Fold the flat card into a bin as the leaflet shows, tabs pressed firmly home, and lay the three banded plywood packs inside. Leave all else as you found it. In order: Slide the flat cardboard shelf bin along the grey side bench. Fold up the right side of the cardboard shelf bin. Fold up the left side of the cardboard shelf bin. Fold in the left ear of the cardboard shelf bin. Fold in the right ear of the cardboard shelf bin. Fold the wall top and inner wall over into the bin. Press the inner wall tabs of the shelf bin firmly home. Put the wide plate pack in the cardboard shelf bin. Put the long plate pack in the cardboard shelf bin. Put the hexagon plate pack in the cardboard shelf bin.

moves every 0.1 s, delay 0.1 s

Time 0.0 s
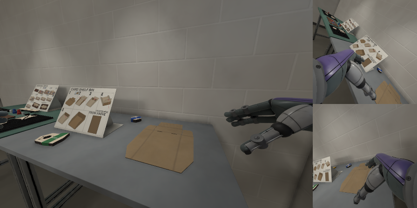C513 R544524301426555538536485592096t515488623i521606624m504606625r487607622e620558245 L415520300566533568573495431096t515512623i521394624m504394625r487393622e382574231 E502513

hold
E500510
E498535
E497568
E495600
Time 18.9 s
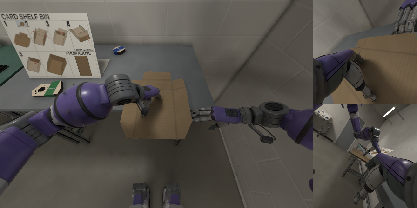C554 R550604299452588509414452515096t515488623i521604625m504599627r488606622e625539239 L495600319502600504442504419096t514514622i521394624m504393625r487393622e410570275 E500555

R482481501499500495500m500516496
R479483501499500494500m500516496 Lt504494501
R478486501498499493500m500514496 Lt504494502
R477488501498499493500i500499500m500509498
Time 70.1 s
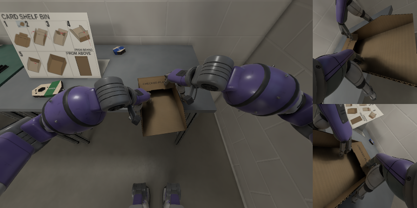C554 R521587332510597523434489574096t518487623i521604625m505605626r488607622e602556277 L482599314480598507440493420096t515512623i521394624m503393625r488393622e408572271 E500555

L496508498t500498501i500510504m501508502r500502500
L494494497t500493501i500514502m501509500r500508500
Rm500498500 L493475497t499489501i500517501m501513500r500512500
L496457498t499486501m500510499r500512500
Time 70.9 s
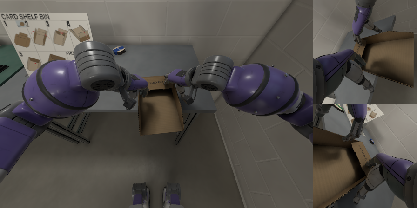C555 R521587331510597523434490574096t515488623i522606624m505605625r488607622e602556277 L481578315479598502444490418066t515495626i521415626m504414625r488403622e411559284 E500555

L509497536498484495500t500493499i500505500m500504500e512488514
R501502502499500500500m499500500 L510504539498483495500t500490500m500502500
L511505540499483495500t500495500i500504500m500504500r500501500
L511505541499482494500t501500500i500501500m500501500r500502500
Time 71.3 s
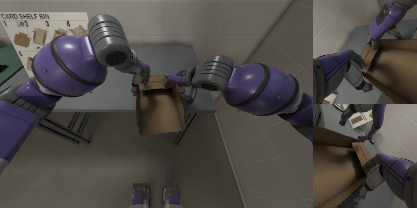C555 R521587331510597522434489574096t515488623i522606624m504606626r488607622e602556276 L485576329486599494464489407054t515489625i521420626m504420625r488401622e418556289 E500555

Rm500499500 L510505539499482494500t500498500r500507500
L510505540500482494500t501490499i500506499m500503499r500512500
L510505538500483495500t500499500i500499500m500499500r500501500
L506504524500489497500t500499500i499500500m500501500r500503500
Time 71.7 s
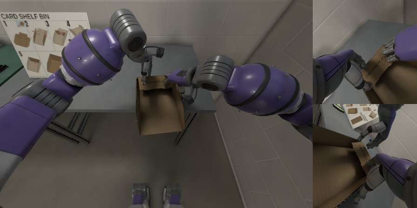C555 R521587331510597522434489574096t515488623i522606624m504606625r488607622e602556276 L490578346497599490489489401046t515484624i521424625m504422625r488409622e428556294 E500555

L503502510i500496500m500498500r500510500
Lm500499500
hold
hold
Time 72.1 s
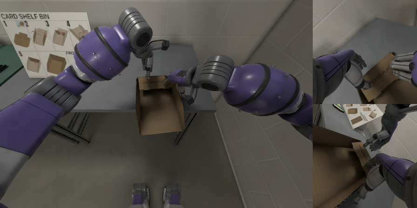C555 R521587331510597522434489574096t515488623i522606624m504606625r488607622e602556276 L491579350499599489495489401050t515485624i521421625m504421625r488419622e430556295 E500555

hold
hold
L500500500
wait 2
Rm501499500 L500511500500501499500
L499521501500503499500
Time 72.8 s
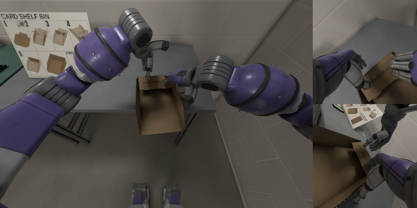C555 R521587331510597522434489574096t515488623i522606624m504606625r488607622e602556276 L491579350499599490495490401050t515485624i521420625m504421625r488420622e430557294 E500555

L499525499502503500500
R501500501 L500524497505502500500e490512490
R502492502 L500523495508501499500
R504481504m500501500e502487505 L500521494509500499500
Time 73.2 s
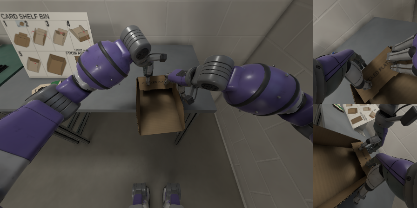C555 R521587331510597522434490574096t515488623i522606624m505605625r488607622e602555277 L491589350499600494491494401050t515486624i521420625m504421625r488420622e426562290 E500555

R509470509m499501500e505480505 L500521494509500499500
R514466512 L500518496508500499500
R510476508 L500511498
R504491503 L500505499502500500500r500502500
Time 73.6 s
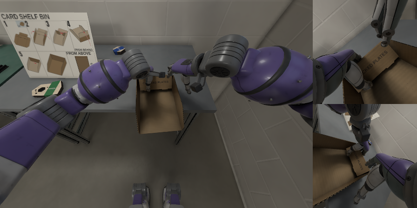C555 R526575335510597522434490574096t515488623i522606624m504606625r488607622e604548278 L491596348501600506491506401052t515487624i521419625m504421625r488420622e423567286 E500555

Lt500494500i500504500m500501500r500506500
Lt500490499i500506500m500503500
Lt500488499i500507500
hold
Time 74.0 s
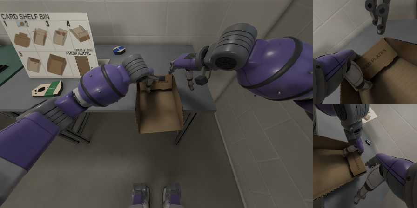C555 R526574335510597522434490574096t515488623i522606624m504606625r488607622e604548278 L491597348501600507491507401050t515486625i521420625m504422625r488425622e423568285 E500555

Lt500493499i500505500r500502500
L500500500t500496500i500503500
Lt500501500m500499500
R499500499 Li500501500
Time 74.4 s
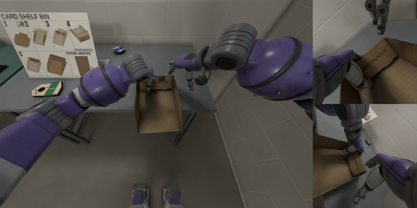C555 R526574335510597522434490574096t515488623i522606624m504606625r488607622e604548278 L491597348501600507491507401045t515482624i521421625m504423625r488426622e423568285 E500555

Lt500501500
R500500500 Lr499500500
hold
R500501502499498500500 L500501501t500493499i499505499m500502499
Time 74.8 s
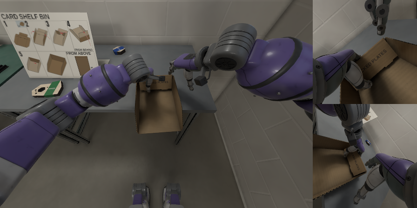C555 R526574335510597522434490574096t515488623i522606624m504606625r488607622e604548278 L491597348501600507491507401048t515484624i521421625m504422625r487426622e423568285 E500555

R500502505499494502500 L500501503500499500500t501482497i499511499m500505499
R500502508498491503500 L499501504500498500500t501477495i499513498m500506499r501500500
R500503509497490503500 L499500505500497500500t501477495i500515498m500507499r501501500
R499503509498489503500 L499500504500497500500t501483496i500517497m500508499r500506500
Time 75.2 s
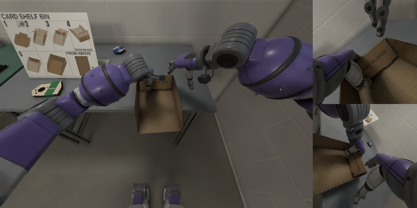C555 R525575337506598520427490568096t515488623i522606624m504606625r488607622e605547278 L491597349500600507493507400029t516471622i520427625m504427624r487426622e424568286 E500555

R499503508498489504500 L500500504500498500500t501487497i500517496m500508499r500507500
R500503508497490504500 L500500504500498500500t501488496i500516496m500507499r500507500
R500503508497490503500 L500500504500498500500t501485495i499515496m500506499r500506500
R499503508498490503500 L500500504500498500500t502482494i499515495m500506499
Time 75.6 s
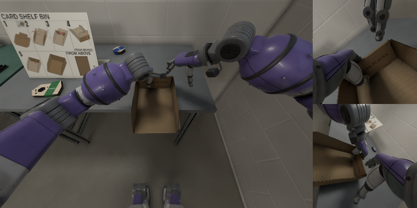C555 R525576341498599516418489556096t515488623i522606624m504606625r488607622e605548278 L490597351500600507497507400015t515465622i521435624m504435623r488433622e425568286 E500555

R499502509498490503500 L500500504500497500500t503480493i499516495m501507499r500504500
R499503509498490503500 L500501504t503478491i500517494m501507498
R499503508498490503500 L499501505500498500500t504477491i499518494m501508498r501506498
R499503508497490503500 L499501504500498500500t504477491m500508498r501506498
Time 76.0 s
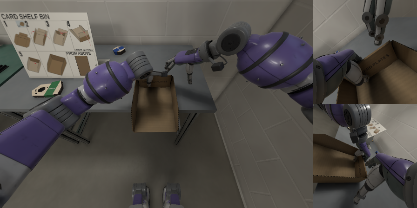C555 R524577344491599512411487543096t515488623i522606624m504606625r488607622e602549280 L490597353500600507500507400012t515464622i521438624m504437624r487437622e427567287 E500555

R500503509497490503500 L500501502499499500500
R499503509498490504500 L500501501498500500500t504477491i500517494m500508498
R499503508498490504500 L500501500496500500500
R499502506498492502500 L500499500496500500500i500516494m500507498
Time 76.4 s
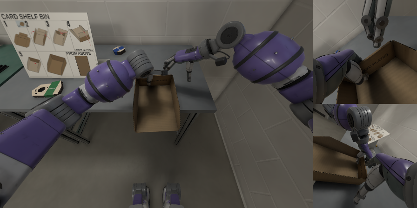C555 R523579347485599507406483530096t515488623i522606624m504606625r488607622e598551283 L490597354500600504501504400004t515460621i520441624m504441624r488441621e428567288 E500555

L500500501497500500500
L500500501497500500500t503479491i499516494m500507497
hold
L500501500498500500500
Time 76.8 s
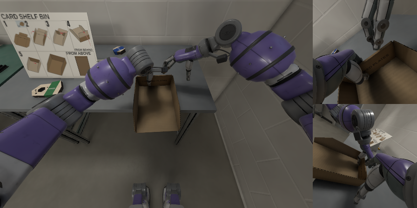C555 R523579348483598505405483525096t515488623i522606624m504606625r488607622e596551284 L490597354500600499501499400004t515461622i521442624m504442624r488442620e429566289 E500555

Lt503477490i499516494m500507497r500502500
hold
hold
L500501500
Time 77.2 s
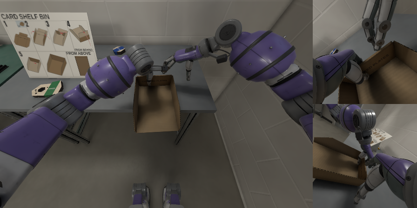C555 R523579348483599505405483525096t515488623i522606624m504606625r488607622e596551284 L490597354500600498501498400004t515461622i519442624m503442624r488442621e429566289 E500555

hold
Li501517493m501508497r500502499
R498505500500501500500 Lt502482494i501512496m501506498
R495512498500502500500 Lt501487496i501509497m501505498r500501500
R495513497500502500500 Lt500490497i499507498m500503499r499500500
